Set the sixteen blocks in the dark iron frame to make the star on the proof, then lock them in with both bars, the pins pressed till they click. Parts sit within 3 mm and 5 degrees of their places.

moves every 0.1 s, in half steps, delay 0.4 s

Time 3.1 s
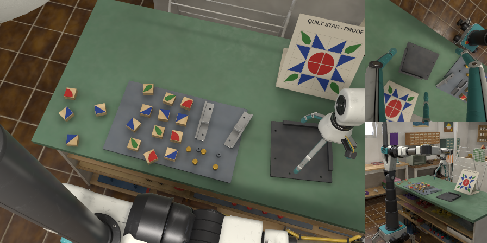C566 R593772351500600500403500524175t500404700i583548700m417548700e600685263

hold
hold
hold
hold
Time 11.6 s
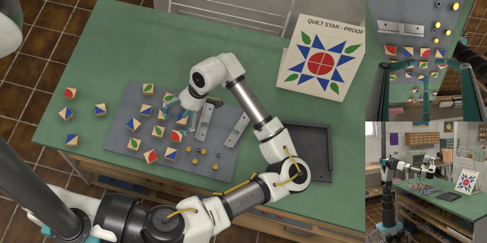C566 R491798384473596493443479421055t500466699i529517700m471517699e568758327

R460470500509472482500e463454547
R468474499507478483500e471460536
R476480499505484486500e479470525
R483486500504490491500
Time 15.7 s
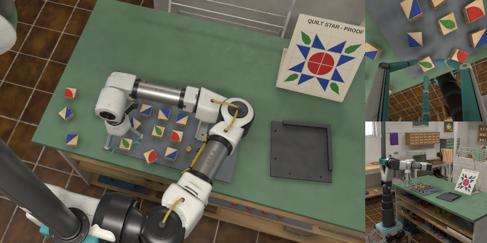C566 R445822374500600500534500406055t500466699i529517700m471517699e533751364

Rt500510497i489494496m514490495
Rm513490496
hold
Ri490495497m512489496
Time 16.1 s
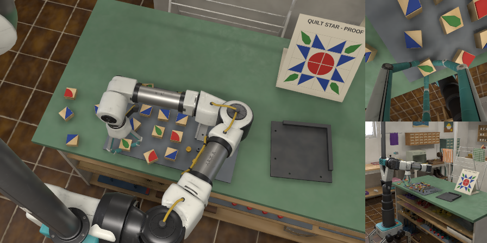C566 R445828374499600500534500406043t500472699i523513699m476515700e533755364

R498490499t500508498i492496498m510490497
R498470499t500507498i493497498m509491497
R510444500500504500500i494497498m508491497
R532424501500512500500t500506499i495498499
R565426503500520497500m507492498
R599446504498526499500i496498499
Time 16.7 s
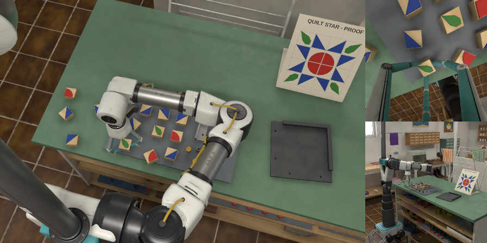C566 R445827374499600500534501406041t500473699i522513699m476515699e533755364

R625470505498530499500
R640486506500534500500i497498499
R642494506500534500500e608484391
R642496506501534498500
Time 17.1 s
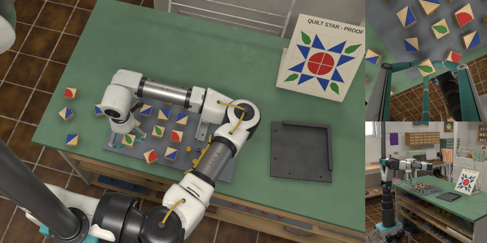C566 R451817374500600501528501404042t500472699i522513699m475514699e537750362

R641496507500534497500
R644498507500534497500
R643498508498534499500i498498500
R644498507498534499500
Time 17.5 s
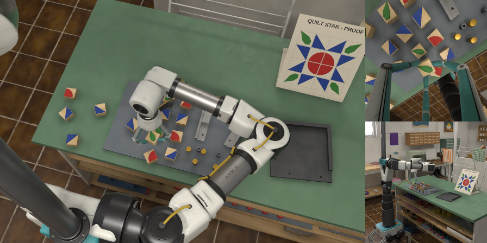C566 R474814376499600500510501400042t500472699i522513699m475514699e555747347

R644498507501534498500
R642496506501534498500
R642496506501534498500
R642496506500534497500e527484413
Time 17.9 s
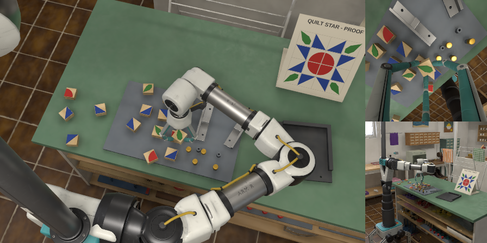C566 R497814377500600500491500400042t500472699i522513699m475514699e569745329

R644498507500534497500e521484421
R644498507500532497500
R644496507501532498500
R642496506501534498500
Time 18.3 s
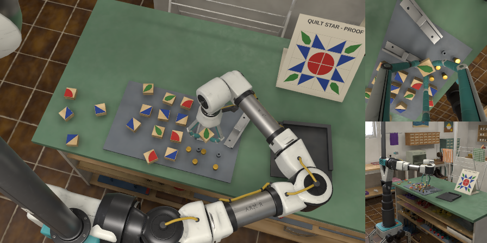C566 R521814379500600500472500404042t500472699i522513699m475514699e577744312

R644496507501534498500
R644496507501534498500
R643498508501534498500
R644496507501534498500
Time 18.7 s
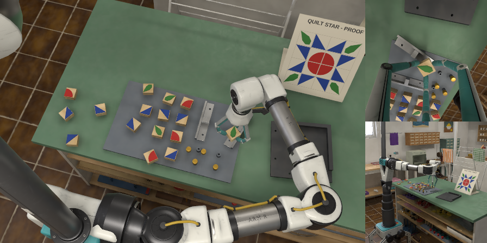C566 R545814380500600500455500411042t500472699i522513699m475514699e580741300

R642496506500534497500i498499499
R642496506500534497500
R642498506500534497500e498496516
R641498507501534498500
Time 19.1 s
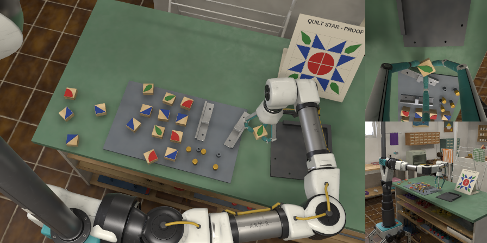C566 R568814382500600500438500421042t500472699i522513699m475514699e581741294

R640496506501534498500
R635494505501534498500
R619500503500532497500
R596510504501530496500
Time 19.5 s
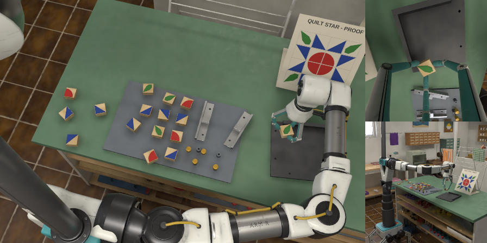C566 R592814383500600499424499435042t500472699i522513699m475514699e581741294

R565516503501524496500
R534516500
R513510499
R501504498
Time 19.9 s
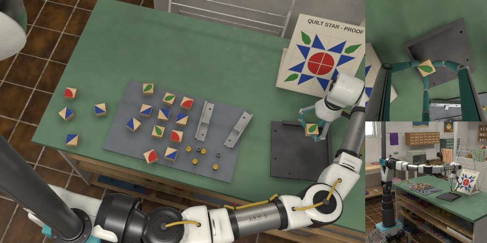C566 R614815385499600499413499450042t500472699i522513699m475514699e580741301

hold
hold
hold
hold
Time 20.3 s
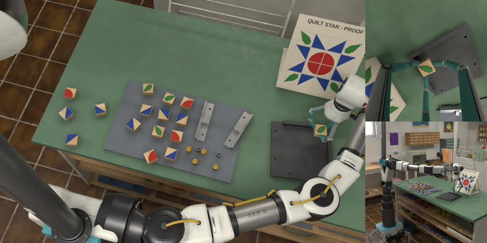C566 R621817385500600500410500457042t500472699i522513699m475514699e579742305

hold
hold
R495494496
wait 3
Ri499498500
hold
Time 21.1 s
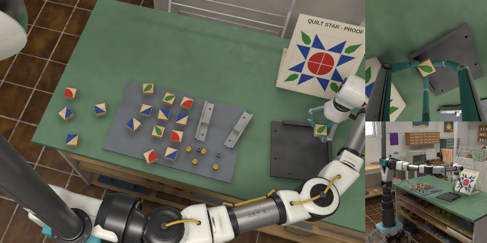C566 R621818385501600500410501457042t500472699i522513699m475514699e579742305

R497500500t500509497i497497499m510491496
R499514502500500503500t500511497i493496498m512489495
R498530503m513488495
R498542503i493496498
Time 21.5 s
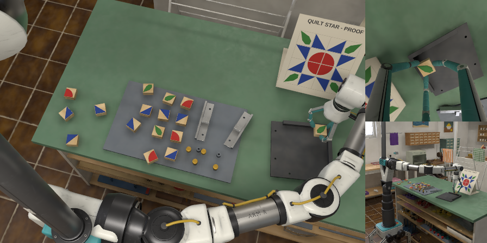C566 R620817385501600500410501457042t500472699i522513699m475514699e579742305

R496544502t500510498m511488496
R496534499
R497524498t500507498i495497499m508491497
Rt500503499i499499499m503497499
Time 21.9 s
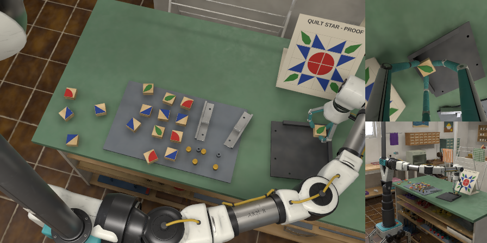C566 R621821386500600500410500457041t500473699i522512699m476514699e578743306

Rt500499500i501500500m500501500
Rt500499500i501501500m499501500
R497498498502500497500t500499500i502501500
R492494497506502485500m499500500
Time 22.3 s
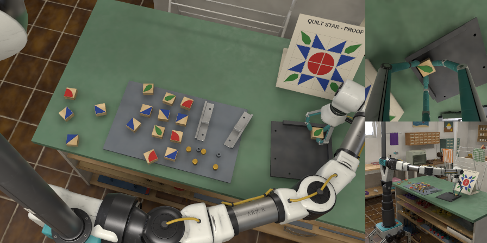C566 R620827386499600500410499457041t500472699i522512699m476514699e578745307

R489492494514504471500
R484490491517504460500
R483490490520500455500t500501501i499500501m501499501
R483490493522494457500t500503501i498500501m503498501
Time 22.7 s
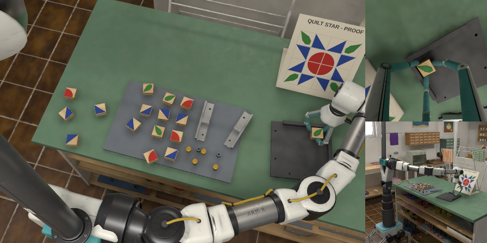C566 R621827386500600500410500457045t500470699i524513699m474515699e578745307

R488492496521486461500t500504501
R498492499517476470500t500503499i496498499m505497499
R512496501510470483500t500508498i490494497m510494497
R520498503504474491500t500499500i500500501m501500500
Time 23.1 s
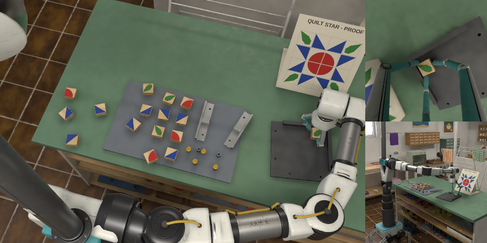C566 R620826386522597509412524460045t500471699i524514699m474515699e580743294

R522500504502484497500t500498501i503502501
R515498503i504502501m495503501
R509498502m498501500
R503496500
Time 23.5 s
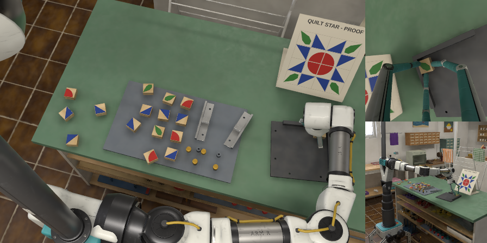C566 R621825386535591521421540454033t500476699i519511698m480512699e581742284

Rm501499500
hold
Rm501498500
Ri499499500
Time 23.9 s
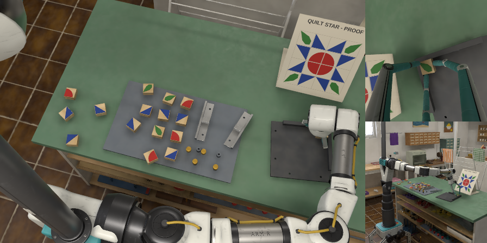C566 R625826387534591524425542449041t500474700i524514700m477514699e581742283

Ri499498500
R494494495t500496500i502500500m498499500
R486488489
R478468486t500495500i504502500m496501500
R476440489499500502500t500495500i505503500m495503500
R454428498496498505500m496503500
R418436510492496507500
R384458516491494508500i500501500e501490523
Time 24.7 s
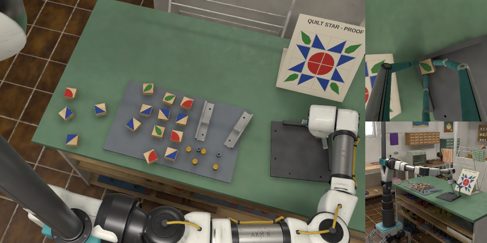C566 R624825387534591524425542449044t500471700i525514700m475513700e581742283

R361476520490494510500
R354488519490494510500
R353494518490494510500
R353496518490494510500
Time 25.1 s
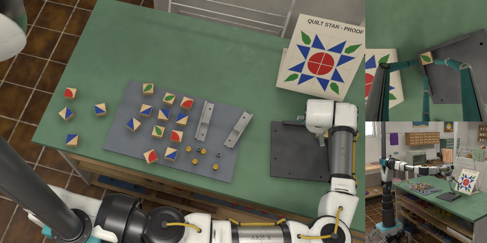C566 R615815386532592523425539447055t500466700i530517700m471516700e581740281

R351496520489494512500
R350494519489492512500
R351494520489492512500e493506564
R353494518490492510500e490504567
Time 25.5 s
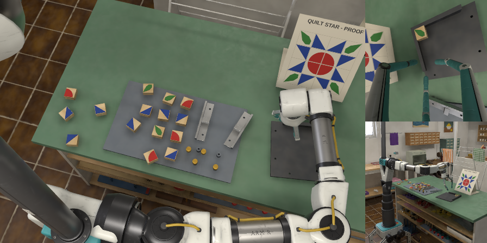C566 R592814389527595519425533443055t500466700i529517700m470517700e581739286

R353496518492494511500e487504572
R351496520492494511500e483506577
R351496520491494513500
R351496520491494513500
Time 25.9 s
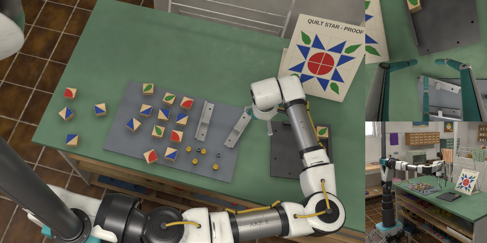C566 R571813392521597515425526439055t500466700i529517700m470517700e580741295

R353496518491494513500
R351496517492492511500
R353496518492492511500
R354496519492492511500e456508590
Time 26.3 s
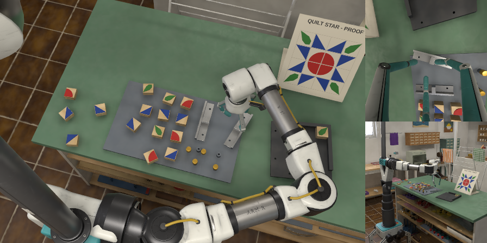C566 R544813395514599510426517434055t500466700i529517700m470517700e578741308

R360498518492494511500
R375502515492494511500
R397508511492494511500
R428514507
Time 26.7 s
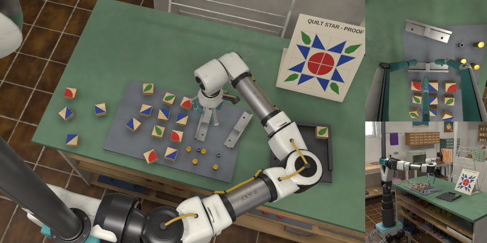C566 R523813397508599506428510431055t500466700i529517700m470517700e572744324

R459516505498496506500
R482512501
hold
hold
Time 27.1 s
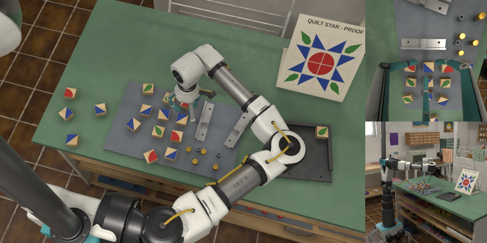C566 R500814400501600501430501428055t500466700i529517700m470517700e564745337

hold
hold
hold
hold
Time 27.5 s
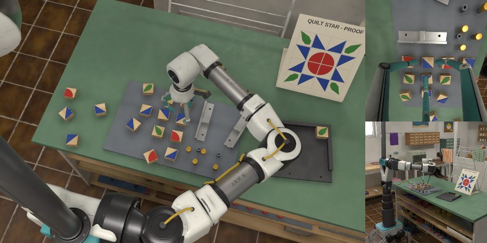C566 R496816400500600500431500427055t500466700i529517700m470517700e562747340

hold
R498498499
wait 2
R498518493
R496536489498500499500
R497552488
R496554492t500503500i497498500m503499500
R496546495t500509500i492495500m508496500
R497534498t500503500i499499500m502499500
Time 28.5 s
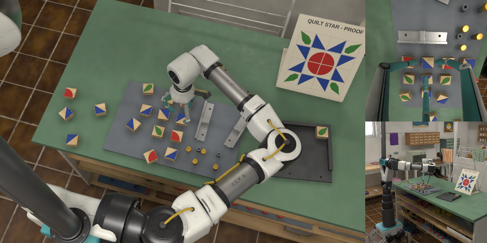C566 R497817400499600500431500427055t500466700i529517700m470517700e562747340

R498518499t500505499i493496498m507496498
Rt500508498i489493497m510495497
Rt500509498i488492497m511494497
Rt500510498i488491497m510494498
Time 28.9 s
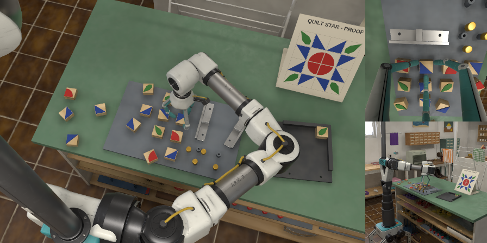C566 R496826399500600499431499427044t500472700i525515700m475514700e562751339

Rt500511497i487490496m511493497
hold
R498488499t500509498i488491497m509495498
R498468499t500508498i490491497m508495498
R508442496
R529422491500498500500t500507498i491492497m507496498
R561424485t500507499
